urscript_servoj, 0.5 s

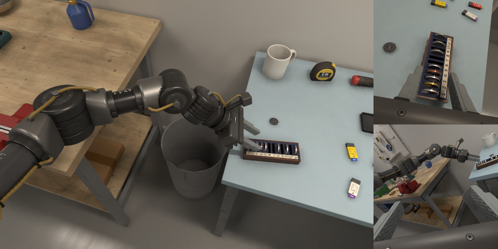R joints 34 44 -24 129 -47 12 -89, 440 -91 232, 14 99 -7, 93 -15 -34, 110. L joints 69 49 -70 67 -42 3 -112, 744 375 64, 64 -42 -64, -54 -84 0, 42. Torso joints 712. Camera 412 110 708, 24 51 -83, 89 -45 -2
servoj([0.5939, 0.7600, -0.4161, 2.2458, -0.8126, 0.2119, -1.5460]) # right
rq_move(0) # right
servoj([1.2086, 0.8483, -1.2138, 1.1697, -0.7254, 0.0604, -1.9544]) # left
rq_move(158) # left
set_torso([0.712])

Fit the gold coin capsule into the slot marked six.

servoj([1.2022, 0.8528, -1.2131, 1.1725, -0.7214, 0.0649, -1.9561]) # left
